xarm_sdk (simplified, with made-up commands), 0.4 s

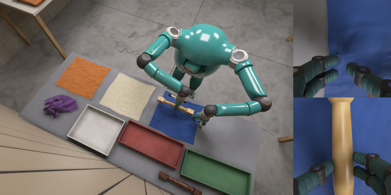R 448 -16 76, 0 -1 -100, -100 0 0, 24, tips 0 -19 144, 12 21 146, -12 22 147. L 496 161 58, 0 0 -100, -1 -100 0, 10, tips 0 14 146, 12 -13 146, -12 -13 146. Base. Camera 922 -72 1116, -39 -15 -91, -40 92 2
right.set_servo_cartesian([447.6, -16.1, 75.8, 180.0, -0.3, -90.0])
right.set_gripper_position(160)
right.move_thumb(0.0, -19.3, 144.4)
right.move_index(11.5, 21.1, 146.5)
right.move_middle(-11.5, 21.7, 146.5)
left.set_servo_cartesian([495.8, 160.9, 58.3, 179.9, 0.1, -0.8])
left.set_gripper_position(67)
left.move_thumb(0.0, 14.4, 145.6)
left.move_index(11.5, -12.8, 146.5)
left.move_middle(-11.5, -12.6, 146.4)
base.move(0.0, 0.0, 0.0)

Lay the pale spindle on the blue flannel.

right.set_servo_cartesian([447.4, -16.0, 76.2, 180.0, -0.4, -90.0])
right.set_gripper_position(62)
right.move_thumb(0.0, -6.1, 139.3)
right.move_index(11.5, 11.0, 143.6)
right.move_middle(-11.5, 9.6, 143.0)
left.set_servo_cartesian([485.3, 185.6, 83.8, 179.9, 0.2, -0.8])
left.set_gripper_position(161)
left.move_thumb(0.0, 21.6, 145.7)
left.move_index(11.5, -21.0, 146.5)
left.move_middle(-11.5, -20.8, 146.5)
base.move(0.0, 0.1, 0.0)
